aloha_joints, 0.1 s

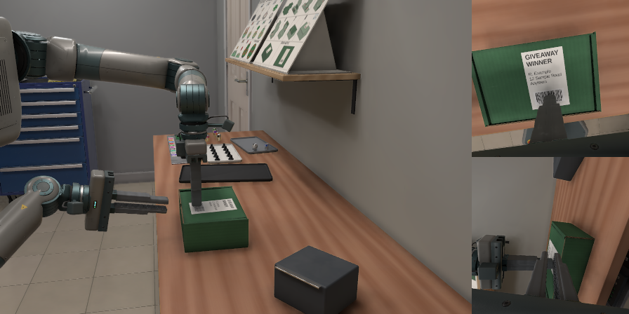R joints 14 21 -65 131 -33 -58 -38, 498 60 913, 86 47 -21, -20 -8 -98, 11. L joints 79 36 -90 110 -101 87 94, 557 150 893, 0 0 -100, 34 -94 0, 0. Torso joints 733. Base. Camera 832 -852 1298, -16 95 -27, 99 17 -1
[1.376, 0.624, -1.571, 1.915, -1.765, 1.519, 1.642, 0.00, 0.239, 0.369, -1.134, 2.278, -0.573, -1.020, -0.664, 0.09, 0.733, 0.000, 0.000, 0.000]

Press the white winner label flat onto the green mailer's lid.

[1.381, 0.624, -1.568, 1.916, -1.758, 1.523, 1.642, 0.00, 0.239, 0.369, -1.134, 2.278, -0.573, -1.020, -0.664, 0.09, 0.734, 0.000, 0.000, 0.000]
